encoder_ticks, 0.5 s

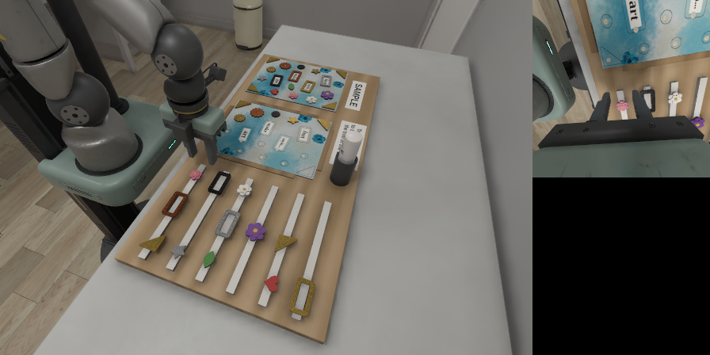R joints -34 -7 -33 139 -4 47 -81, 328 -2 60, 0 1 -100, 100 -8 0, 39. Torso joints 370. Camera 592 -349 503, -21 59 -78, 94 34 1
1663,1968,1676,3630,1997,2580,1125,39,370

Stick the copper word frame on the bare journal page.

1741,1999,1529,3606,2003,2574,850,39,370
